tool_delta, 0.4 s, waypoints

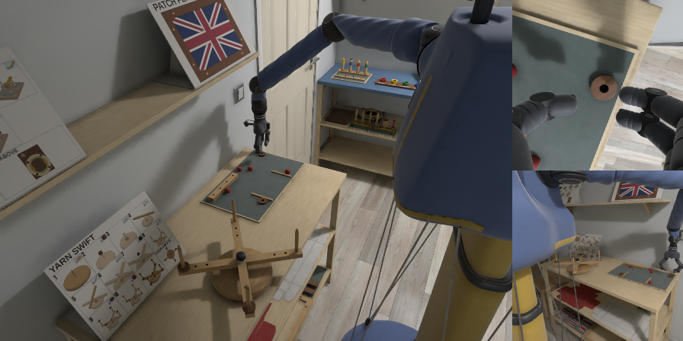R -17 1056 1696, 1 100 -1, 29 0 96, 46, tips 0 -35 158, 15 34 160, -15 34 160. Base. Camera 1112, -2 58 82, 100 4 0

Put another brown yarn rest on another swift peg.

R503510501500501500501t500500500i500500500m500500500 B500500500
